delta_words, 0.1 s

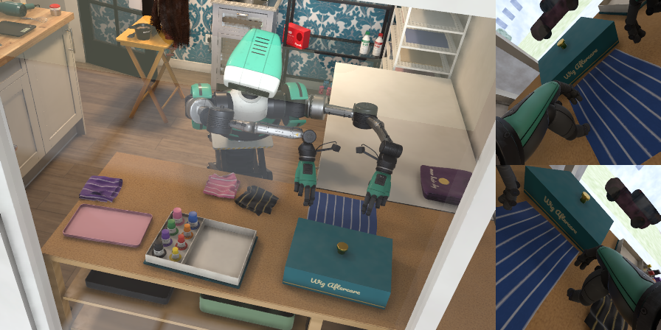R 294 1120 1354, 1 100 4, -5 4 -100, 50, tips 15 15 124, 24 79 125, 6 79 125, -10 40 66, -22 39 60. L 514 1120 1319, -1 100 2, 38 -1 92, 50, tips 15 -14 124, 24 -79 126, 7 -80 125, -10 -41 66, -21 -39 59. Base. Camera 1993, 4 59 81, 100 -7 0

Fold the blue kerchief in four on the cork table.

R right 17 down 25 near 4 tipaway 0 open 1t500500500i500500500m500500500r500500500l500500499 L right 16 down 25 near 12 tipaway 0t500500500i500500500m500500500r500500500l500500500 B500500500
